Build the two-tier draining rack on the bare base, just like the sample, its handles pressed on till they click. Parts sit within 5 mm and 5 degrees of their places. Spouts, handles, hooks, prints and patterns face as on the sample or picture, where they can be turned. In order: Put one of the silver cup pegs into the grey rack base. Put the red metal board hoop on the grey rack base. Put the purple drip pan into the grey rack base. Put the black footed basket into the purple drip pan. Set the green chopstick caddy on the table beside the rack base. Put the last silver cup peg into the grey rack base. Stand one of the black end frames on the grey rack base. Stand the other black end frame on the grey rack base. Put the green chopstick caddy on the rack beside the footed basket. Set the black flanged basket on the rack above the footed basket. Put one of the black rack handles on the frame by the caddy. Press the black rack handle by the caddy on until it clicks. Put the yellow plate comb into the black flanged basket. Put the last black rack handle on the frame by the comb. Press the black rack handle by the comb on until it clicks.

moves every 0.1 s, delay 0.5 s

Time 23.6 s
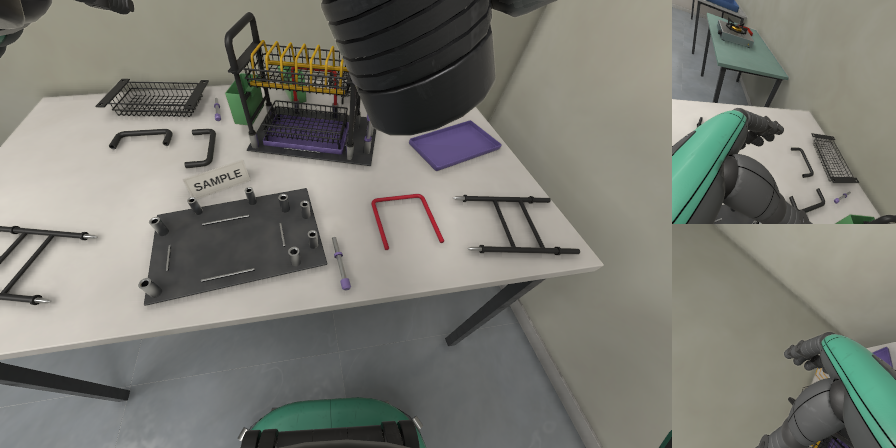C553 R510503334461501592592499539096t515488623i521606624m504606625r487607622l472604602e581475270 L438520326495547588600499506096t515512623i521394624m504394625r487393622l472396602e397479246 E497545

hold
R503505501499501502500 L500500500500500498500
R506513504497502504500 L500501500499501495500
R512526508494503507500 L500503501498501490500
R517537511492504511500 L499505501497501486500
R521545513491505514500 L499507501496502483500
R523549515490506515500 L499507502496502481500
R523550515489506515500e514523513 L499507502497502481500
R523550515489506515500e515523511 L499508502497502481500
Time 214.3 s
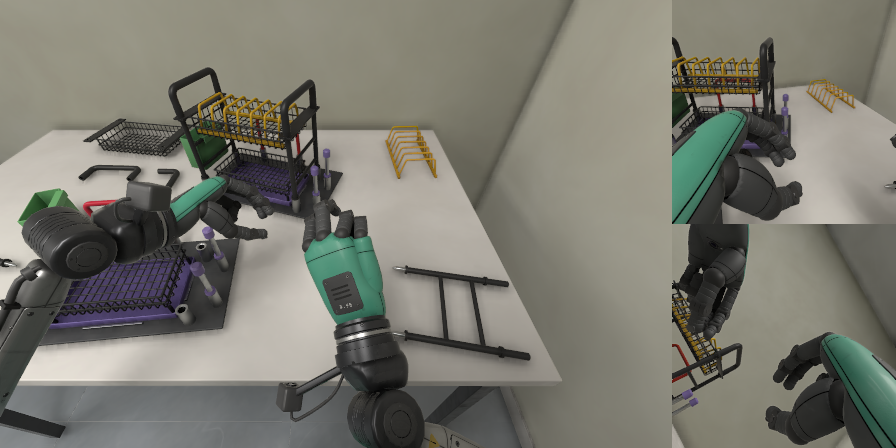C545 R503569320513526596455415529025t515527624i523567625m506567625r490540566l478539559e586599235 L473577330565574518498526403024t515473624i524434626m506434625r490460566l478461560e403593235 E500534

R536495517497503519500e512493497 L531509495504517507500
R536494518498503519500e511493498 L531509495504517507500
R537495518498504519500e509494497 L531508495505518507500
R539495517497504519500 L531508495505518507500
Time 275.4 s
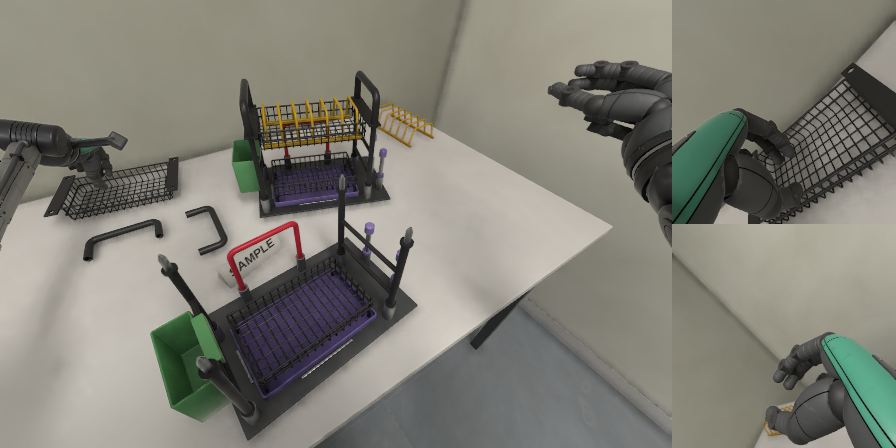C545 R576531342454506589587484546025t515527624i523567625m506567625r490540566l478539559e603588230 L367596386479597514534521408026t515474624i524432626m506433626r490460566l479461560e402566274 E500534

L499522499t499502501i500498501m500498501r500500501l501500500
L499520499l500500501
L500517500
L500515500t500501500
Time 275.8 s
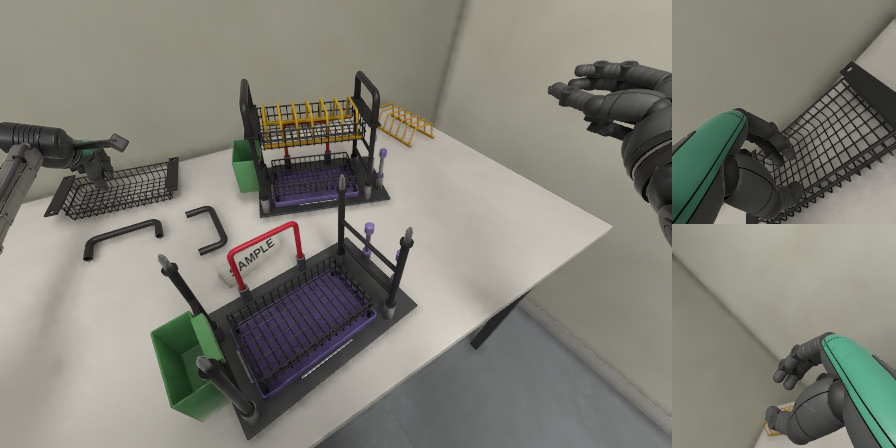C545 R576531342454506589587484546025t515527624i523567625m506567625r490540566l478539559e603588230 L367599386479597514534521408018t516470623i523436625m506436624r490460565l479461559e402567274 E500534

L500513500
L500509500
L500503500
hold
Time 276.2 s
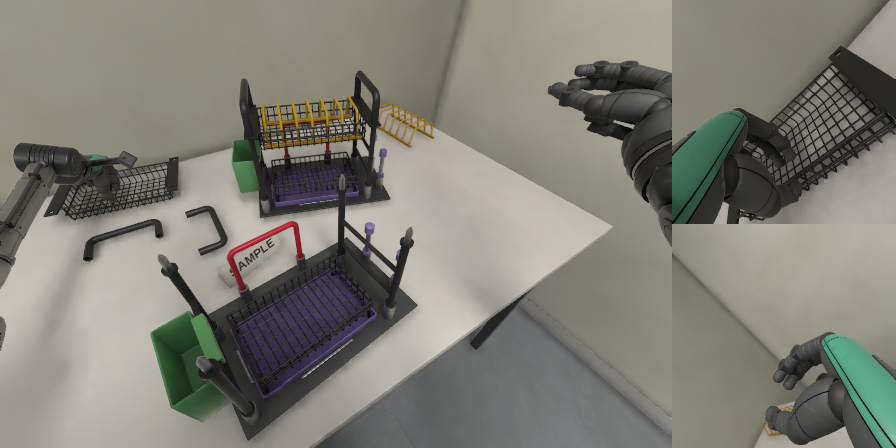C545 R576531342454506589587484546025t515527624i523567625m506567625r490540566l478539559e603588230 L366607386479597514534521408021t515471624i523435626m506435625r490460566l479461560e403568274 E500534

hold
hold
Lt500497500i500504500m500503500
L500499500t500495500i500506500m500505500
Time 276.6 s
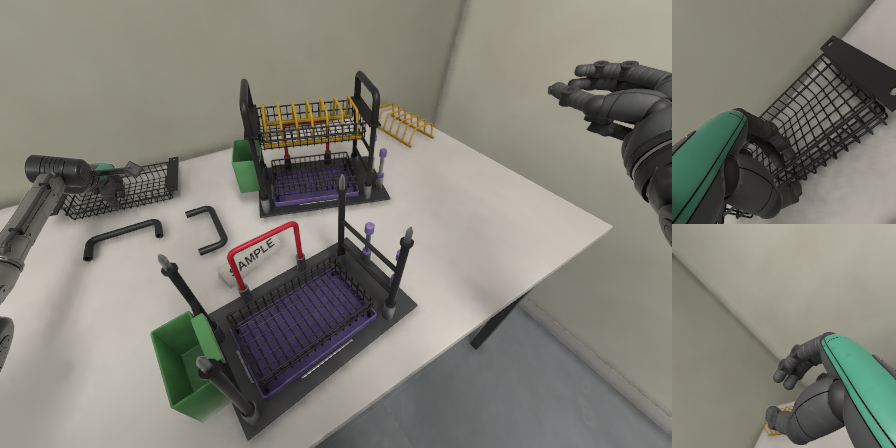C545 R576531342454506589587484546025t515527624i523567625m506567625r490540566l478539559e603588230 L366611386480597514534521408022t515472624i523435626m506435625r490460566l478461560e404569274 E500534

Li500506500m500505500
L500498500t500496500i500506500m500505500
Lt500496500i500506500m500505500
Lt500496500i500506500m500505500
Lt500496500i500507499m500505500
Lt500496500m500505500
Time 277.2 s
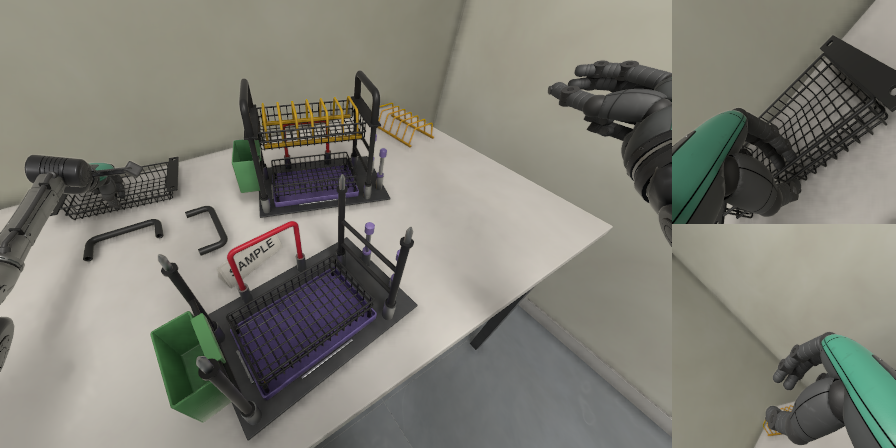C545 R576531342454506589587484546025t515527624i523567625m506567625r490540566l478539559e603588230 L366611386479597514534521408015t515468624i523439626m506438625r490460566l478461560e404569274 E500534

Lt500499500i500502500m500501500
Lt501492497i499505498m500503498r500500499l501500499
Lt502484493i498508496m500506495r500500497l501500497
Lt502479491i497511495m499509495
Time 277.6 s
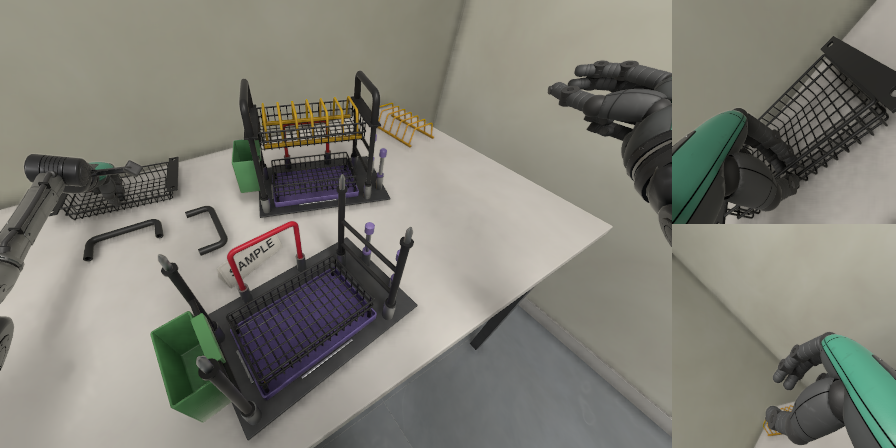C545 R576531342454506589587484546025t515527624i523567625m506567625r490540566l478539559e603588230 L366611386479597514534521408003t515464624i524446626m506445626r490460566l478461560e404569274 E500534

Lr500500497
Lr500500497l501500498
Ll501500498
Lr500500497l500500498
Lr500500497l500500498
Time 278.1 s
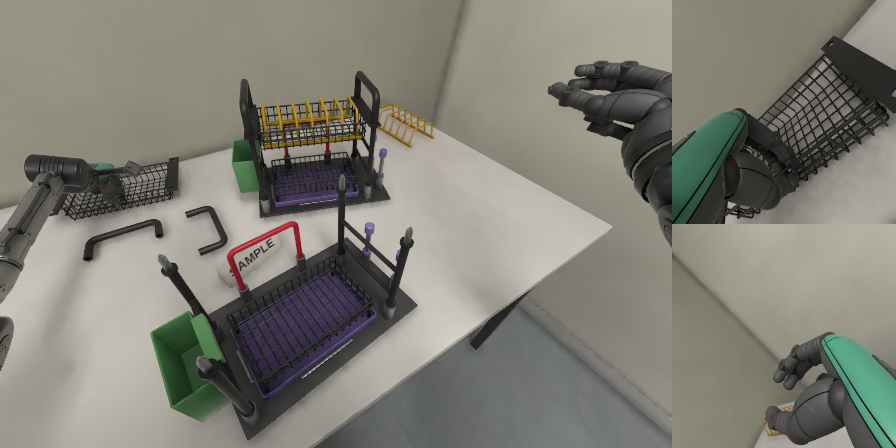C545 R576531342454506589587484546025t515527624i523567625m506567625r490540566l478539559e603588230 L366611386479597514534521408000t515461624i524448625m506447624r490460564l479461557e404569274 E500534

L500498500
Lr500499497l500499498
hold
hold
Lr500499499l501501501
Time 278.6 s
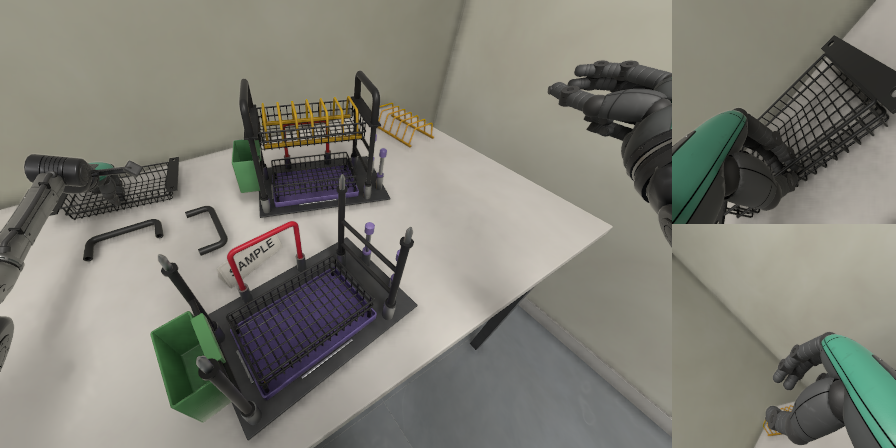C545 R576531342454506589587484546025t515527624i523567625m506567625r490540566l478539559e603588230 L366611386479597514534521408000t515461624i524448625m505447625r490460561l479461555e404569274 E500534

hold
Li497511495
Ll501501501
hold
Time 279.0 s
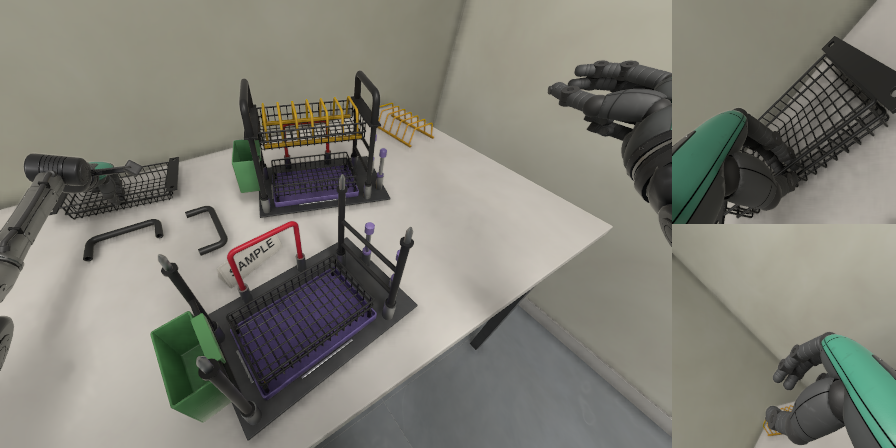C545 R576531342454506589587484546025t515527624i523567625m506567625r490540566l478539559e603588230 L366611386479597514534521408000t515461624i524448625m505447625r490459557l479461553e404569274 E500534

Ll501501501
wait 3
L501494499503500501500
L501489499505500502500
L501482498508500503500
L501478498509500504500
L501480498508500503500
L501485499506500502500
L501491499
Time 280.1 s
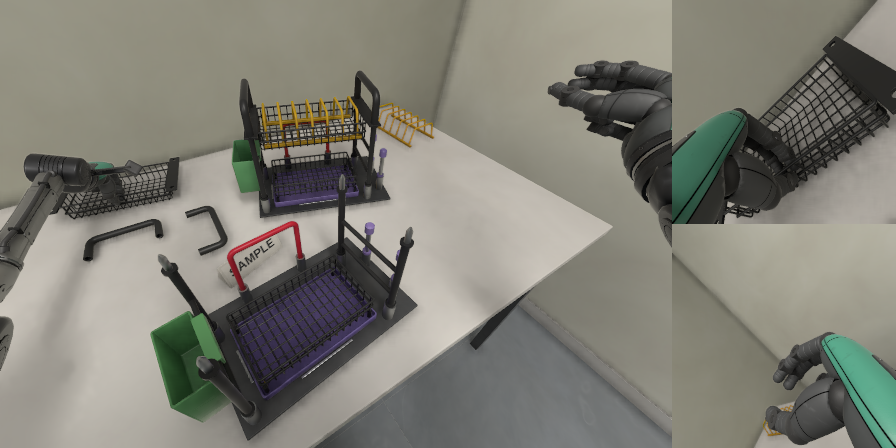C545 R576531342454506589587484546025t515527624i523567625m506567625r490540566l478539559e603588230 L366610386479597515534522409000t515461624i524448625m505447625r490459557l479462554e404570273 E500534

L500496499502500501500
hold
hold
hold
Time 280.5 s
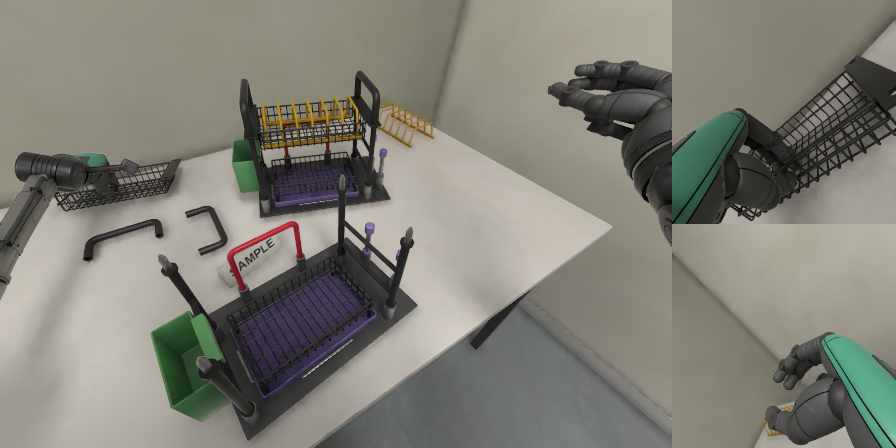C545 R576531342454506589587484546025t515527624i523567625m506567625r490540566l478539559e603588230 L366602386475593527533534412000t514461623i524448625m505445626r490459557l479462554e401573268 E500534

hold
hold
L500500500
hold
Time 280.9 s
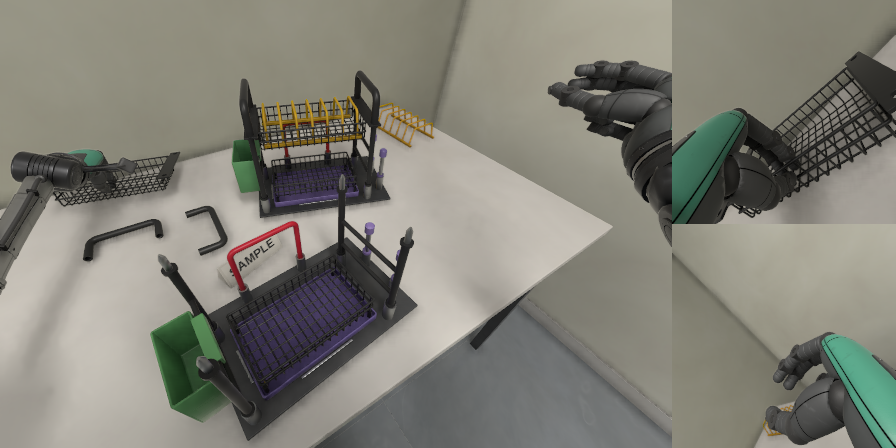C545 R576531342454506589587484546025t515527624i523567625m506567625r490540566l478539559e603588230 L366601385474592529533536413000t514461623i524448625m505445626r490459557l479462554e400574267 E500534

hold
hold
L505493493501502500500
L511487486501506500500
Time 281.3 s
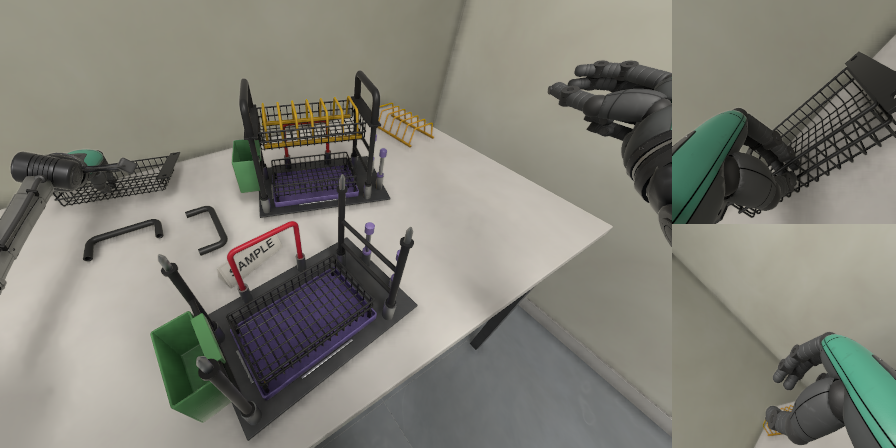C545 R576531342454506589587484546025t515527624i523567625m506567625r490540566l478539559e603588230 L366601385474592529533536413000t514461623i524448625m505445626r490459557l479462554e400574267 E500534

L518478476501510499500
L524471468501513499500
L528465463501515499500
L529464461500516499500
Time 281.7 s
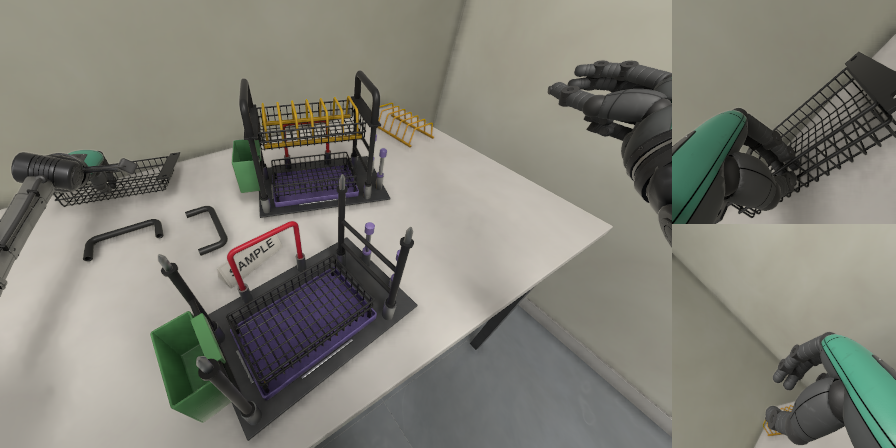C545 R576531342454506589587484546025t515527624i523567625m506567625r490540566l478539559e603588230 L367601385474592529532536413000t514461623i524448625m505445626r490459557l479462554e400574267 E500534

L530464461500517498500
L532465462500518498500
L534464463501519498500
L534464463501519498500
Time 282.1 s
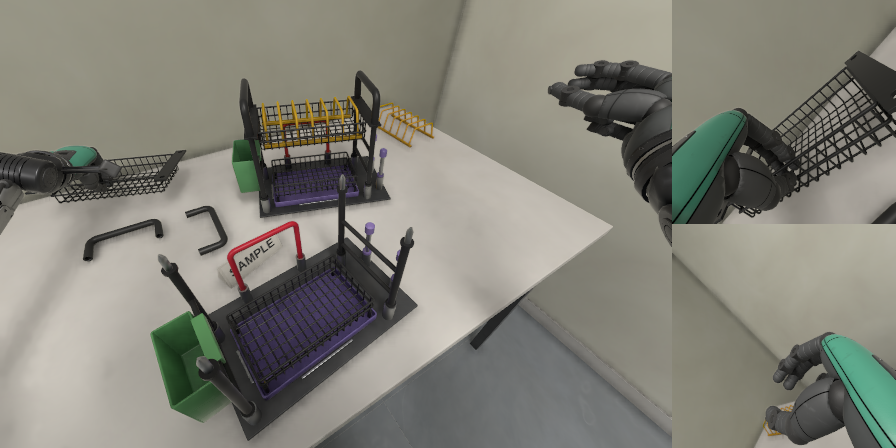C545 R576531342454506589587484546025t515527624i523567625m506567625r490540566l478539559e603588230 L374592375478592533520538410000t514461623i524448625m505445626r490459557l479462554e394575256 E500534

L534464463500520498500
L534464464500521499500
L534465466501521498500
L534467467501520498500
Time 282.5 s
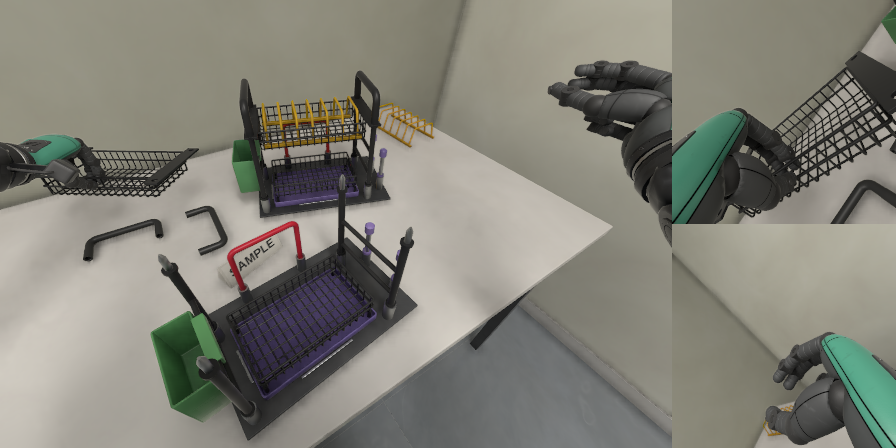C545 R576531342454506589587484546025t515527624i523567625m506567625r490540566l478539559e603588230 L388576358490592538496538408000t514461623i524448625m505445626r490459557l479462554e382570238 E500534

L533469468501520498500
L532470470501521498500
L532473472500521498500
L532475473500520498500
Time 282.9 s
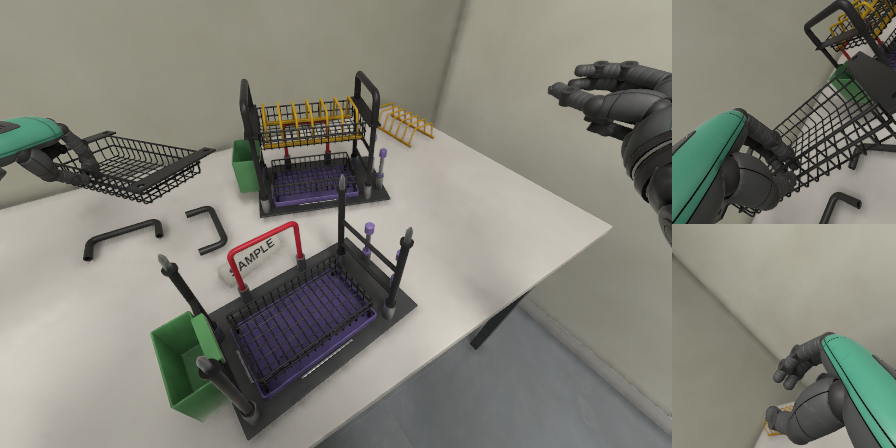C545 R576531342454506589587484546025t515527624i523567625m506567625r490540566l478539559e603588230 L402562344502591541472539413000t514461623i524448625m505445626r490459557l479462554e379567231 E500534

L531477475501520498500
L529479477501521498500
L529481478501521498500
L529482479501520498500
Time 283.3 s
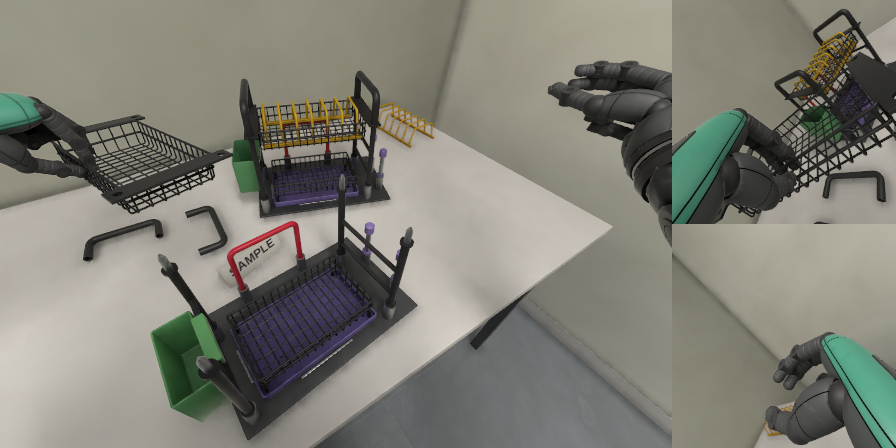C545 R576531342454506589587484546025t515527624i523567625m506567625r490540566l478539559e603588230 L414552333513591540452541422000t514461623i524448625m505445626r490459557l479462554e380567230 E500534

L529485482501520498500
L527487484501520498500
L526490486501520497500
L526491487500520497500
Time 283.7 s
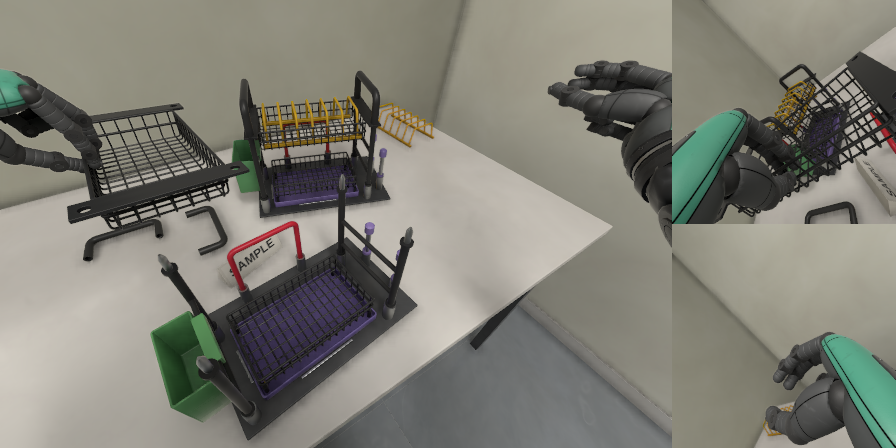C545 R576531342454506589587484546025t515527624i523567625m506567625r490540566l478539559e603588230 L428543322526590534431542441000t513461623i524448625m505445626r490459557l479462554e379565234 E500534

L525493489500520498500
L524494491501520498500
L524496493501520498500
L523498495501520498500
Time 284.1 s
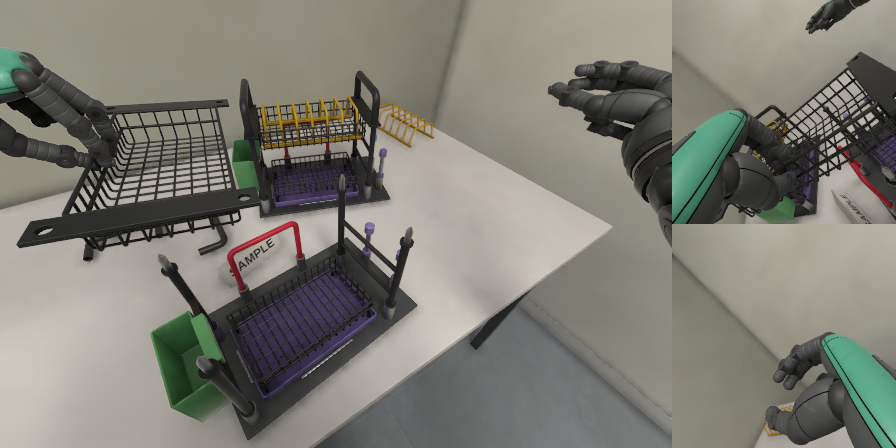C545 R576531342454506589587484546025t515527624i523567625m506567625r490540566l478539559e603588230 L440538315536589527418544463000t513461623i524448625m505445626r490459557l479462554e378561238 E500534

L522499496501520498500
L522500498501520498500
L522501500501520498500
L521503502500519498500
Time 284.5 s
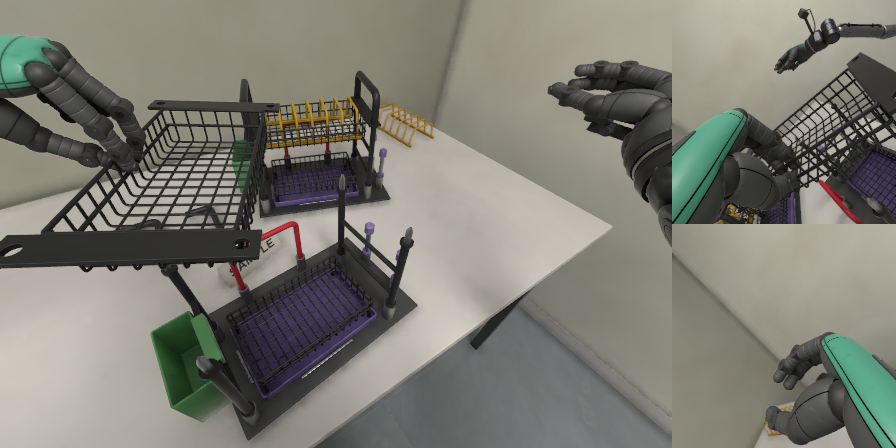C545 R576531342454506589587484546025t515527624i523567625m506567625r490540566l478539559e603588230 L450536310544588516412546487000t513461623i524448625m505445626r490459557l479462554e379558246 E500534

L520504504500519497500
L519505506501520498500
L519506508501520498500
L518507511501519498500
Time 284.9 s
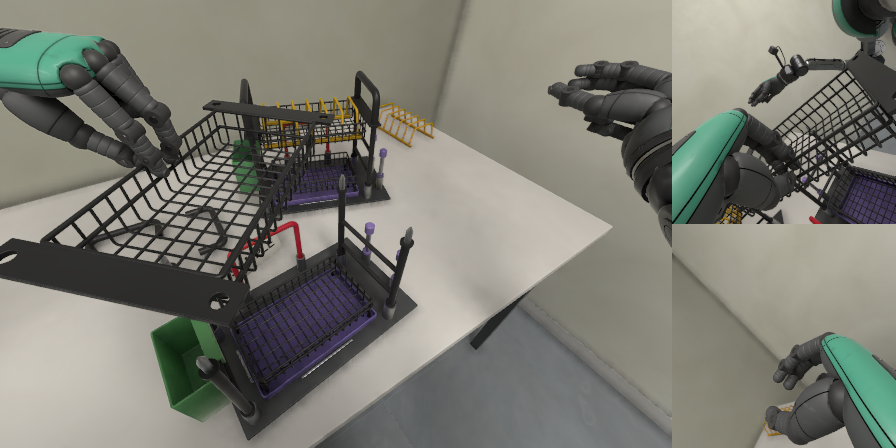C545 R576531342454506589587484546025t515527624i523567625m506567625r490540566l478539559e603588230 L458536309548588506412547510000t513461623i524448625m505445626r490459557l479462554e383559256 E500534

L517509514501519498500
L516512516501519499500
L515516517501519499500e528492523
L514521516501517499500e519488518
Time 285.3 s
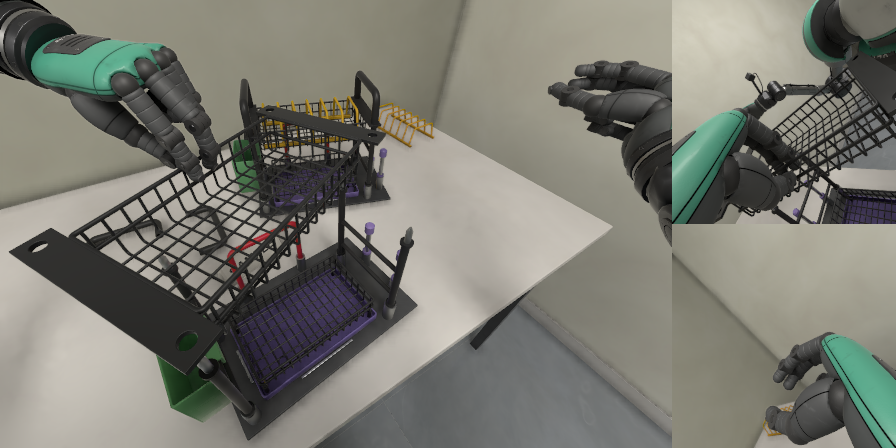C545 R576531342454506589587484546025t515527624i523567625m506567625r490540566l478539559e603588230 L467538311550586491421549537000t513461623i524448625m505445626r490459557l479462554e396562272 E500534

L510528512501512499500e506489509
L505533507500507499500e500498501
L501530503e498505497
L499523500500501500500
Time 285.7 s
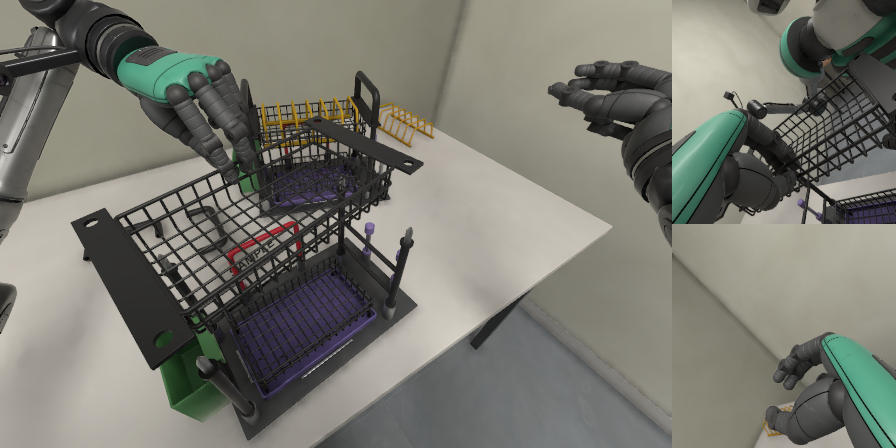C545 R576532342454506589587484546025t515527624i523567625m506567625r490540566l478539559e603588230 L474543316547586479435550557000t513461623i524448625m505445626r490459557l479462554e409561282 E500534

L499512499
L500504499
hold
L500499500
